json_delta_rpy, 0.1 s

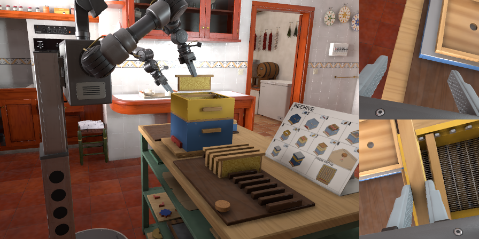R 596 -89 386, 42 -5 -91, -12 -99 0, 19. L 632 299 251, 61 -9 -79, -13 -99 2, 86. Base. Camera -128 -1323 470, 45 86 -23, 89 -46 1

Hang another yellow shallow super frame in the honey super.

{"right": {"position": {"x": 0.0, "y": 0.2, "z": -10.0}, "grip": 0.00}}
